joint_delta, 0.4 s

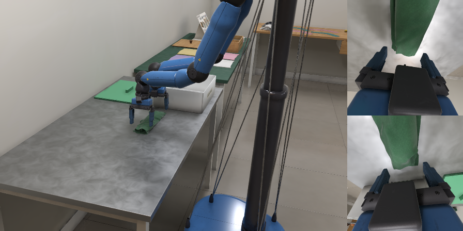R joints -17 16 64 -8 -84 -72, 493 -121 854, -3 -16 -99, 100 0 -3, 93. L joints -16 15 65 -8 -84 -72, 491 126 853, -4 15 -99, -100 -1 3, 93. Torso joints 842. Base. Camera -155 1728 1612, 26 -88 -38, -95 -30 4

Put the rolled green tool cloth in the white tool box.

R499518429499554509500 L499518429499553509500 B500500500
